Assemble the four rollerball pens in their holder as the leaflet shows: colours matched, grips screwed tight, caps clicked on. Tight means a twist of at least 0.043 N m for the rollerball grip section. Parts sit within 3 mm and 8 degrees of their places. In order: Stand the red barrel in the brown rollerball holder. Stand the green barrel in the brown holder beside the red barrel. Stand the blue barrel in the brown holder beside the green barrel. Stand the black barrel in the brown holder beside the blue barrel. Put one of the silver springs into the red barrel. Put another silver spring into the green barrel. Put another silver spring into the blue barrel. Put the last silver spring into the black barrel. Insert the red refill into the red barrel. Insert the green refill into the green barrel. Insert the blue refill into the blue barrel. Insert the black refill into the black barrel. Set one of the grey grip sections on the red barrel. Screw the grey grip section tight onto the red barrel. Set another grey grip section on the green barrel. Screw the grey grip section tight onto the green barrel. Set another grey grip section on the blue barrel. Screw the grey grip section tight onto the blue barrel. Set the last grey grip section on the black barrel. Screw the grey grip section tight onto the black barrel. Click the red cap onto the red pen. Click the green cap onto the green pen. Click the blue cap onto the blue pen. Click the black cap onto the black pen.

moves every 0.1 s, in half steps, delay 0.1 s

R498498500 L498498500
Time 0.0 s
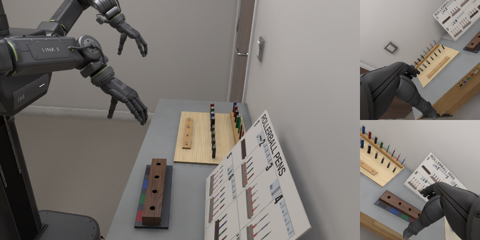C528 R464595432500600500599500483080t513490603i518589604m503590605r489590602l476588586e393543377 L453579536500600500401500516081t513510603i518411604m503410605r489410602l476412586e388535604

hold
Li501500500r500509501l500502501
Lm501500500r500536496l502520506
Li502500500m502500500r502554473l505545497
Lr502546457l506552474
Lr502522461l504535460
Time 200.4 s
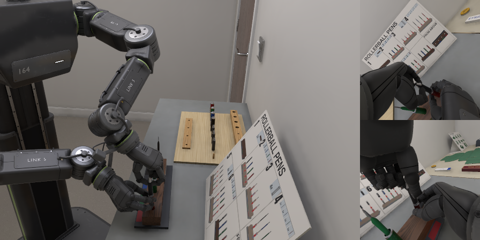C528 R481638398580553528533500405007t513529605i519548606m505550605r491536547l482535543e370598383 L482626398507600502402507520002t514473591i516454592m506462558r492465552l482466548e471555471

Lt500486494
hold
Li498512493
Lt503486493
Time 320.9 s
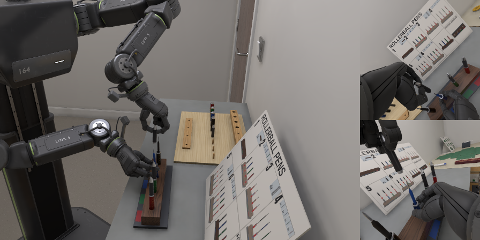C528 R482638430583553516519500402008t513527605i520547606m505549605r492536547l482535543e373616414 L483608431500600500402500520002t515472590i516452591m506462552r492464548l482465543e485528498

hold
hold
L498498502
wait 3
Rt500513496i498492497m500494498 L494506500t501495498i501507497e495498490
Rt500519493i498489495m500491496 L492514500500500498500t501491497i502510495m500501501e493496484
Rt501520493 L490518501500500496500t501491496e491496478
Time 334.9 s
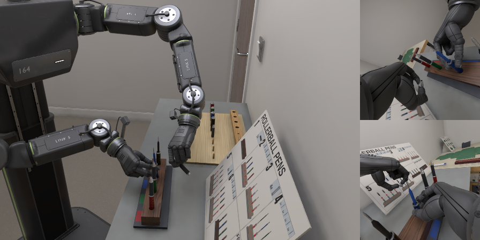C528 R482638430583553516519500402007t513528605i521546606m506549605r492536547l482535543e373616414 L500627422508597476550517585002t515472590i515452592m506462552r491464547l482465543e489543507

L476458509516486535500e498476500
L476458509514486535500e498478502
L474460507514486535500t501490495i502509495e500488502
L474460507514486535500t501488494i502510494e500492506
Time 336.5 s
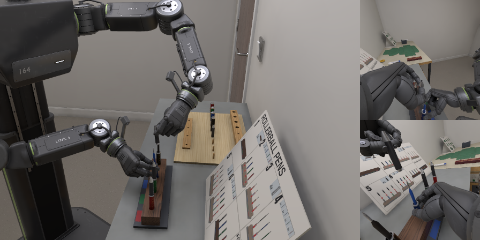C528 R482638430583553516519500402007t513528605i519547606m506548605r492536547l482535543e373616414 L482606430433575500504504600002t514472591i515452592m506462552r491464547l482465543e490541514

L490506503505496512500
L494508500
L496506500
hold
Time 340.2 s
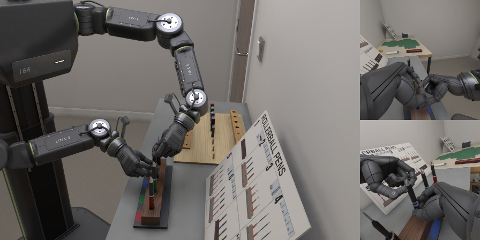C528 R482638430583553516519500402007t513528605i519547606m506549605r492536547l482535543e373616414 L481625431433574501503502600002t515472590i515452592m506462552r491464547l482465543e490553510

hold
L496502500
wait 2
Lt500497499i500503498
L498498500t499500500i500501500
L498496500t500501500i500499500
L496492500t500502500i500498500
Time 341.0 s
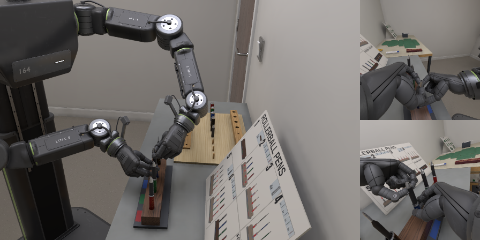C528 R482638430583553516519500402007t513528605i519547606m506549605r492536547l482535543e373616414 L481626431433575501503502600003t514472591i515452592m506462552r491464547l482465543e490553510

L496484500t501502500i500497500
L496476500t500503500i499497500
L498468500t500507501i499492500m500501504r500500502l500501503
L496466500t499504500i499493499m500502506r500501503
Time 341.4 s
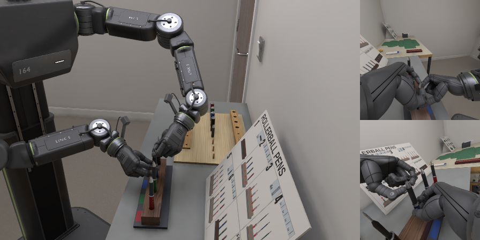C528 R482638430583553516519500402007t513528605i519547606m506549605r492536547l482535543e373616414 L481623431433575501503502600007t515475591i515449592m506462552r491464547l482465543e490550511

L496474500m500501507r500502506l501502505e500476498
L496486500m499500505l500500503e499478486
Re498502500 L498492500500498498500t500499500i500501500m499500504r500500503e497476484
Re500502502 L498492500502490494500r500500502l500500501e500470494
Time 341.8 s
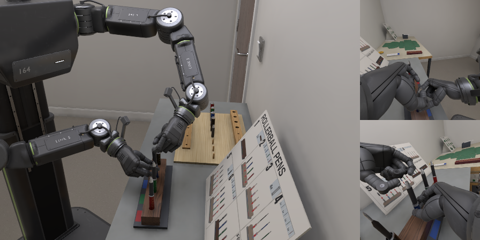C528 R482638430583553516519500402007t513528605i519547606m506549605r492536547l482535543e373616414 L481619431433575500502502600013t514478591i514442592m505463560r491466553l482466548e490546510

L498486500504480492500m500500502l500500501e500464508
L498482502503472488500r500500502
L498482502505466486500l501500501
L498482502505464484500
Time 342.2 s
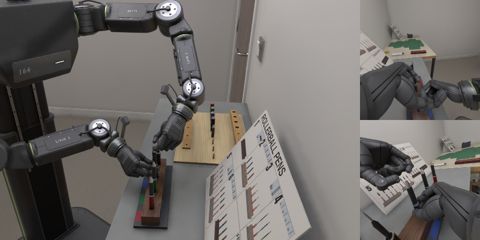C528 R482638431583553516519500402007t513528605i519547606m506549605r492536547l482535543e373617414 L481617430438578494490500600011t514478591i514443592m505464562r491466554l481466549e490539514

Ri499490496m499490496 L496484502507464482500
L496486500507464482500
L494488500507464484500l500501501
L494492500507464484500
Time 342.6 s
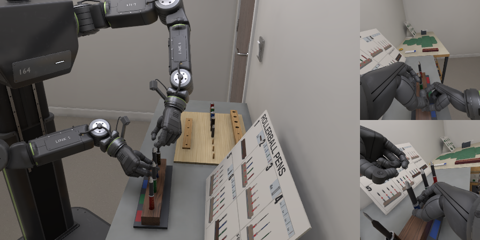C528 R482638431583553516519500402007t513528605i520547606m506549605r492536547l482535543e373617414 L482615430449585484468499595011t514478591i514443592m505464562r491466555l482466549e489530516

L496492500507466484500
L496494500507468486500e493476490
L494496500509470487500e498490498
L494500504513470487500e502504504
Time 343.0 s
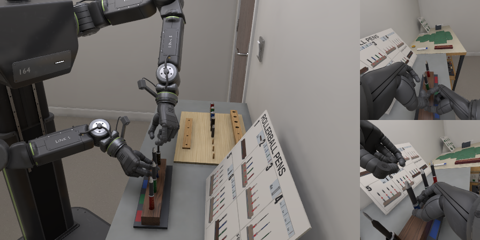C528 R482638430583553516519500402007t513528605i521547606m506549605r492536547l482535543e373616414 L482614430462590477447499585011t514478591i514443592m505464562r491466555l482467550e488525515

L492500504513470487500
L494498502513466485500e504514498
L492498500513466485500e504518492
L494498498515466485500e503520484
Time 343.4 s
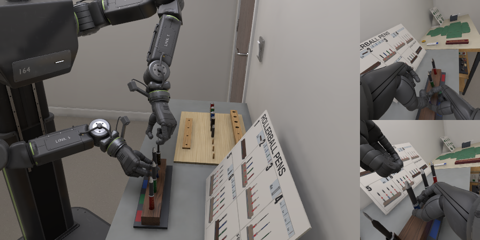C528 R482638431583553516519500402007t513528605i521547606m506549605r492536547l482535543e373616414 L482614431473594478433498574011t514478591i514443592m505464562r491466555l482467550e488527516

L494498498515466487500
L494498498515466487500
L494496498515466487500
L494498498517466487500
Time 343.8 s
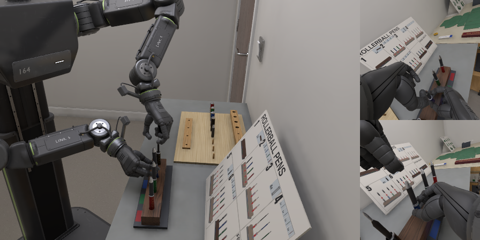C528 R482638431583553516519500402007t513528605i521547606m506549605r492536547l482535543e373616414 L482614431484597483419497558011t514478591i514443592m505464562r491466555l482467550e488528510

Rt502519493m498490495 L494498498517464487500
L494502500517464487500
L494506502517464489500
L496510502518466491500
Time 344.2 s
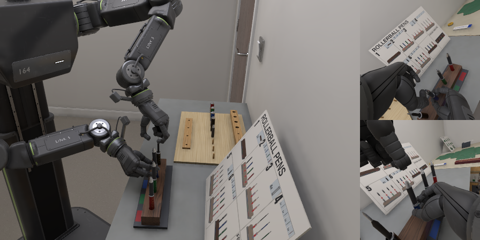C528 R482638430583553516519500402007t513528605i521547606m504548605r492536547l482535543e373616414 L481615431495599491408499539011t514478591i514443592m505464562r491466555l482467550e485527500

L498514504518468491500
L496512504514476493500
hold
Rt501519493m500491496
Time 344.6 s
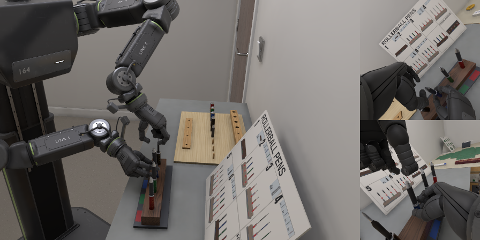C528 R482638430583553516519500402007t513528605i521547606m504548605r492536547l482535543e373616414 L482617431500600499402500522011t514478591i514443592m505464562r491466555l482467550e483529493

hold
hold
L498510498502500496500
L498522498502498494500t500497499i500503499l500500499
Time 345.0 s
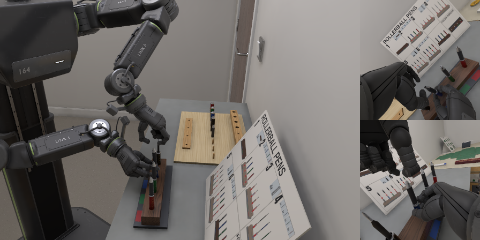C528 R482638430583553516519500402007t513528605i521547606m504548605r492536547l482535543e373616414 L482618432501600500402501521011t514478591i514443592m505464562r491466555l482467550e483529492

L498536498504498492500t500498500i500502500l501500500e493522472
L500540500t500497499i500503499e493524474
L498536500502500496500t501495498i501505498m500500498r500500498l501499498
L498526502t500501500i500499500m500500501r500501500l500500501
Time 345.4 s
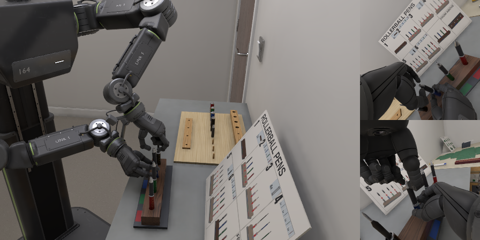C528 R482638430583553516519500402007t513528605i521547606m504548605r492536547l482535543e373617414 L482624431504600502402504520007t514474590i515447591m505464562r491466555l482467550e482533488

L498512500500500498500i500499501m500500501l500500501
Lt500503501r500500501l500500501
hold
hold
L494498500t500499500i500501500
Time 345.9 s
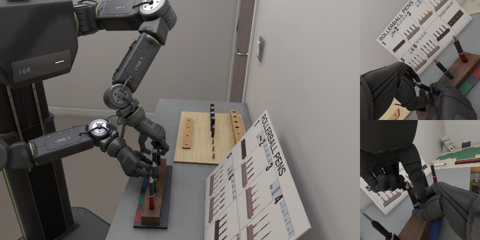C528 R482638430583553516519500402007t513528605i521547606m504548605r492536547l482535543e373617414 L482626431505600502402504520009t515476590i515445592m505464563r491466555l482467550e481535487

L492498498
Rt500519493i497489495 L492498498
hold
hold
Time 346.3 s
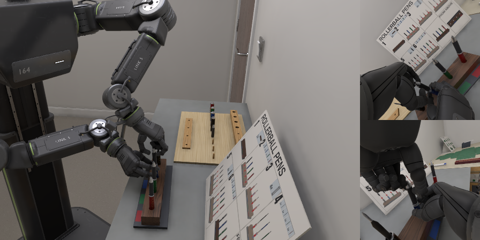C528 R482638430583553516519500402007t513528605i520547605m504548605r492536547l482535543e373617414 L481626431505600502402504520008t514475590i515446592m505464563r491466555l482467550e481535487

Lt500498500i500503500
Lt500496500i500505500
Li500505500
Lt500497500i500500499
hold
Lt500498500i500499499
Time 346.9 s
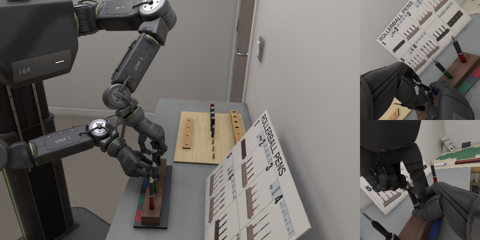C528 R482638430583553516519500402007t513528605i520547605m504548605r492536547l482535543e373617414 L481626431505600502402504520003t515471590i515448592m505464563r491466555l482467550e481535487

Lt500498500
Lt500497500
Lt500497500
Lt500502500
Lt500499498i500504498m500500499
Lt501495497i501507497m500500497r500500498l500500498
Lt501494497
Lm500500497r500500498l501500498
Lt500497499i500504499m500500497r500500498l501499498
L496498500r500500498
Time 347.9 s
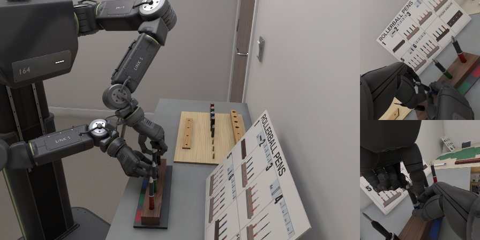C528 R482638430583553516519500402007t513528605i520547605m504548605r492536547l482535543e373617414 L481626431505600502402504520000t515469590i515449591m505463560r491466553l482467548e481535487

Lm500500497r500500498l500500498
Li501504498r500500498l500500498
hold
Lm500500498r500500498l500500498
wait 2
Lm500499498r500499499l500499499
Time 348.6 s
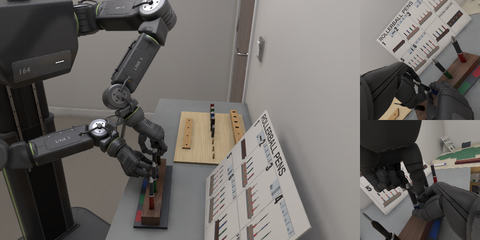C528 R482638430583553516519500402007t513528605i520546605m504548605r492536547l482535543e373617414 L481626431505600502402504520000t515469590i515449591m505463554r492466549l482466544e481535487

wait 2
Lt501495497i501505497m500501502r500501501l500501501
Lt500504500i500496500m500501503r500501502l500501502
Lt500505500i500495500m500501504r500501503
Rt499519493i497488495 Lr500500503l501500502
Li499498500m500500502
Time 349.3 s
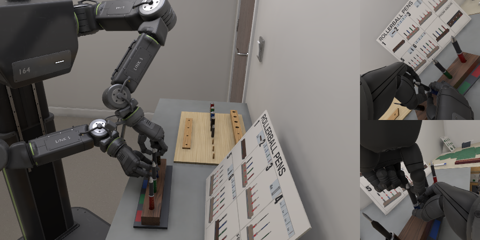C528 R482638430583553516519500402007t513528605i520547605m504548605r492536547l482535543e373617414 L481626431505600502402504520006t515472590i515445591m505464557r492467551l482466546e481535487

Lt501501500m500500502r500500502l501500502
Lt501499500i499501500
Lt501494499i501505499
Lt501488497i502511497r500500501
Lt501485495i503514495m500500501
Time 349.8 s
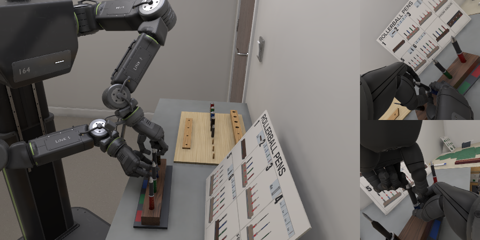C528 R482638430583553516519500402007t512528605i520547606m504548605r492536547l482535543e373616414 L481626431505600502402504520003t515471589i515447591m505464559r492467553l482466547e481535487

Lt499489496i502512495
hold
Lt499489494i501512494l500501501
Lt500488493i502513493r500500501
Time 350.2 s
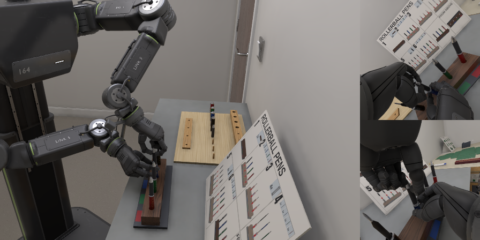C528 R482638430583553516519500402007t512528605i520547606m504548605r492536547l482535543e373616414 L481626431505600502402504520000t514468590i516448592m505464559r492467554l482466548e481534487

hold
Lt500487493m500500501
Lt502487494i496512493
Li495511494
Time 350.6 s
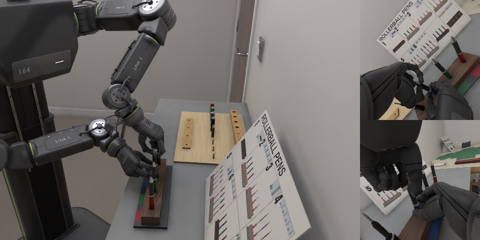C528 R482638430583553516519500402007t512528605i520547606m504548605r492536547l482535543e373617414 L481626431505600502402504520000t509466589i522452591m505464560r492467555l482467549e481535487

hold
Lt498500500i503501499
Lt495502500i505499499
hold
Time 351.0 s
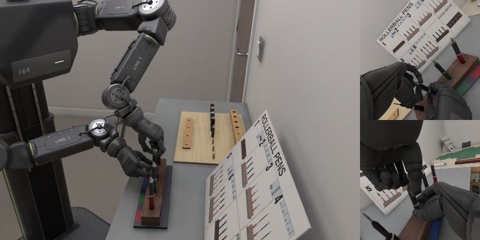C528 R482638430583553517519500402007t512528605i520547606m504548605r492536547l482535543e373616414 L481626431505600501402505520000t508466590i521451592m505464560r492467555l482467549e481535487

Lt498504500i502496500
Lt504506500i496495500
Lt509506500i492495500
Lt511504500i491496500
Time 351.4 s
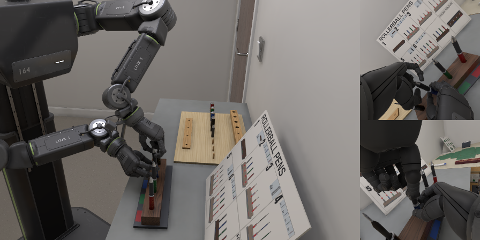C528 R482638430583553516519500402007t512528605i520547606m504548605r492536547l482535543e373617414 L481626431505600502402504520003t506470590i522447592m505464560r492467555l482467549e481535487

Lt507499499i494502499
Lt504491497i499509497
Lt502486494i502514495
Lt499487495i502513495
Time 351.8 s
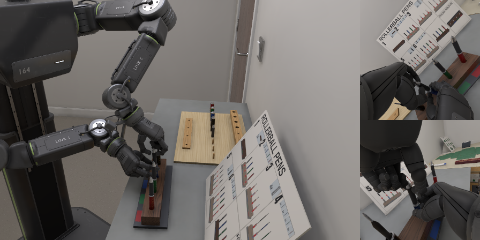C528 R482638430583553516519500402007t512528605i520547606m504548605r492536547l482535543e373616414 L481626431505600502402504520000t515469589i515448591m505464560r492467555l482467549e481535487

hold
Lt499488495
Li503512494
Lt500487494i503513494
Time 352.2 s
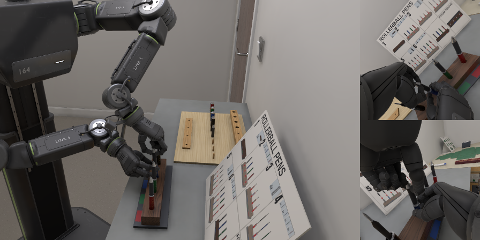C528 R482638430583553516519500402007t512528605i520547606m504548605r492536547l482535543e373616414 L481626431505600502402504520000t514468590i515448592m505464560r492467555l482467549e481534487

hold
Lt501487494
Lt503487494i496512494
hold
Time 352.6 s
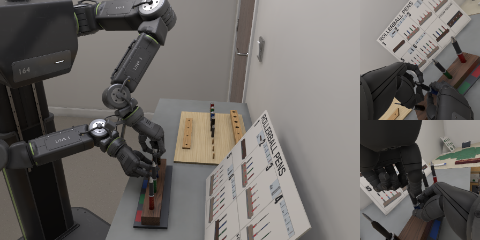C528 R482638430583553516519500402007t512528605i520547606m504548605r492536547l482535543e373616414 L481626431505600502402504520000t509466590i522452591m505464560r492467555l482467549e481535487

Lt498499500i500501500
Lt496501500i503499500
Lt495502500i504497500
Lt497503500
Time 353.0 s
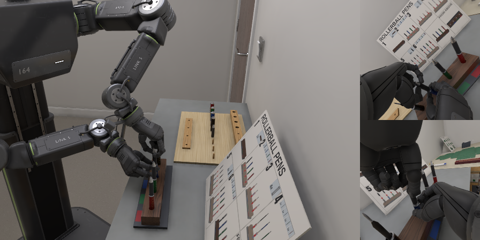C528 R482638430583553516519500402007t512528605i520547606m504548605r492536547l482535543e373617414 L481626431505600502402504520000t506466590i523452592m505464560r492467555l482467549e481535487

Lt502505500i498495500
Lt508506500i493495500
Lt511505499i490496499
Lt509501499i493499499
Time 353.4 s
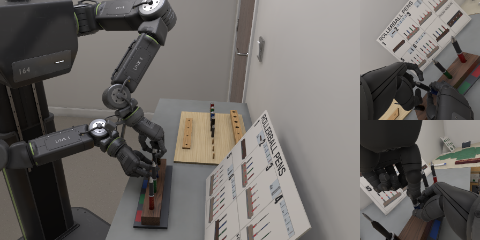C528 R482638430583553516519500402007t512528605i520547606m504548605r492536547l482535543e373617414 L481626431505600502402504520004t509471590i520446592m505464560r492467555l482467549e481535487

Lt505494498i497506498
Lt502488496i501512496
Lt501486495i502514495
Lt499489496i502512495
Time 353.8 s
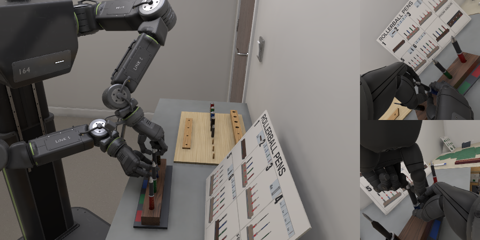C528 R482638430583553516519500402007t512528605i520547606m504548605r492536547l482535543e373616414 L481626431505600502402504520000t515468589i515448591m505464560r492467555l482467549e481535487

hold
Lt499488494
Li502513493
Lt500487494
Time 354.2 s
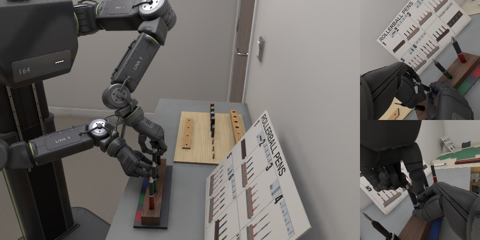C528 R482638430583553516519500402007t512528605i520547606m504548605r492536547l482535543e373616414 L481626431505600502402504520000t514468590i515448592m505464560r492467555l482467549e481534487

hold
Lt500486494i503513494
Li503513495
Li501513494
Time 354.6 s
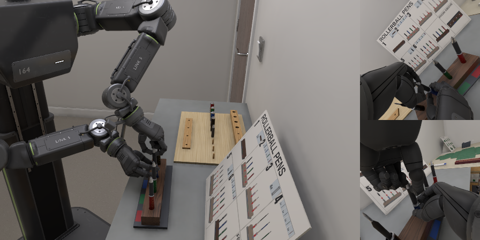C528 R482638430583553516519500402007t512528605i520547606m504548605r492536547l482535543e373616414 L481626431505600502402505520000t512467591i519449592m505464560r492467555l482467549e481534487

Lt495499499i503501499
Lt494502499i504498499
hold
Lt499505500i500496500
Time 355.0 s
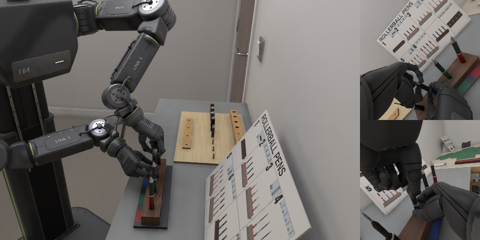C528 R482638430583553517519500402007t512528605i520547606m504548605r492536547l482535543e373617414 L481626431505600502402505520000t505466590i524451591m505464560r492467555l482467549e481535487

Lt506506500i495495500
Lt510506500i491495500
Lt510503500i492497500
Lt506497499i495503499
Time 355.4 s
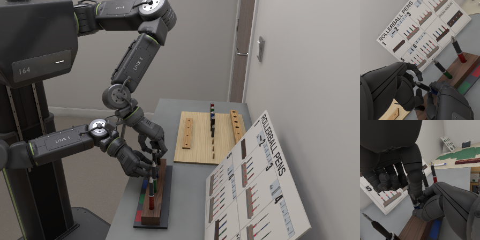C528 R482638430583553516519500402007t512528605i520547606m504548605r492536547l482535543e373617414 L481626431505600502402504520006t511473590i518445591m505464560r492467555l482467549e481535487

Lt503490497i499510497
Lt502485495i502514495
Lt499488496i502513495
hold
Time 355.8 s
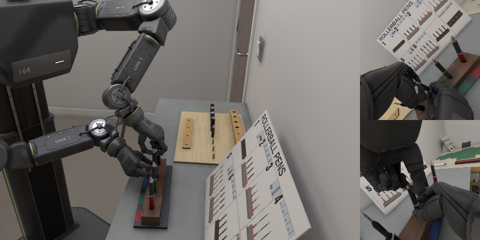C528 R482638430583553516519500402007t512528605i520547606m504548605r492536547l482535543e373616414 L481626431505600502402504520000t515468589i516448591m505464560r492467555l482467549e481535487

Lt499489495
Lt500488494
Lt500487493
Li503513494
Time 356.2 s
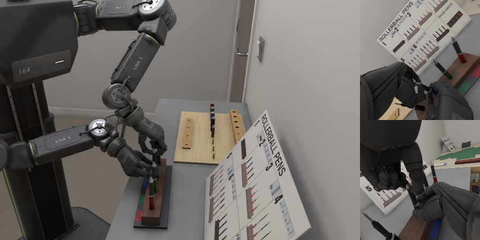C528 R482638430583553516519500402007t512528605i520547606m504548605r492536547l482535543e373616414 L481626431505600502402504520000t514468590i515448592m505464560r492467555l482467549e481534487

Lt500486493
Lt500486494
Li498513494
Lt497499500i502502500
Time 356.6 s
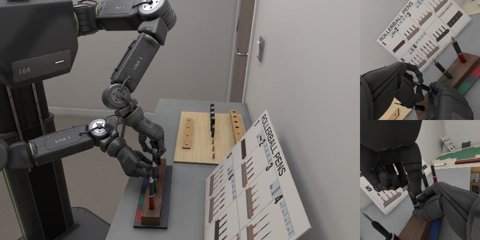C528 R482638430583553516519500402007t512528605i520547606m504548605r492536547l482535543e373616414 L481626431505600502402505520000t509466590i522451592m505464560r492467555l482467549e481535487

Lt495501500i503499500
Lt495503500i503496500
Lt498504500i502495500
Lt504506500i497494500
